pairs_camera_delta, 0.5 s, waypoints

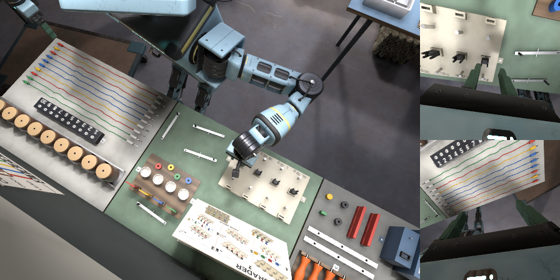R -626 -421 901, 0 31 95, -78 -60 20, 110. L 118 83 987, 0 32 95, -83 -52 17, 40. Base. Camera 1107, 0 -31 -95

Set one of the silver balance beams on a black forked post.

R: position x=+0 y=+0 z=+0 | L: position x=-103 y=+29 z=-76 rotation rx=+0.6 ry=+7.5 rz=+22.8 | base forward=+0 left=+0 turn_left=+0.0
